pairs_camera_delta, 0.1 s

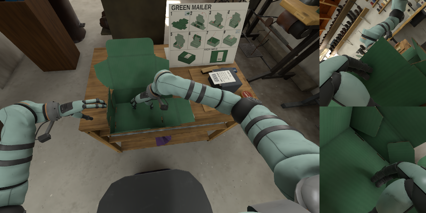R -80 4 590, -3 48 88, -100 -5 -1, 68, tips 13 -1 104, 18 80 105, 4 80 105. L -248 23 483, 49 24 83, -77 58 29, 78, tips 13 5 105, 18 -89 104, 3 -83 105. Base. Head -8 46. Camera 535, 4 -49 -87

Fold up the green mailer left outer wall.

R: position x=+1 y=+7 z=+9 rotation rx=-0.5 ry=+1.7 rz=-1.3 grip=+2 thumb thumb_x=+0 thumb_y=+0 thumb_z=+0 index index_x=+0 index_y=+0 index_z=+0 middle middle_x=+1 middle_y=+4 middle_z=+2 | L: position x=+20 y=-13 z=+2 rotation rx=+1.3 ry=-0.1 rz=+5.9 grip=+2 thumb thumb_x=+0 thumb_y=+1 thumb_z=+0 index index_x=+1 index_y=-1 index_z=+0 middle middle_x=+0 middle_y=-2 middle_z=+0 | base forward=+0 left=+0 turn_left=+0.0 | head pan=+0.1 tilt=+0.0
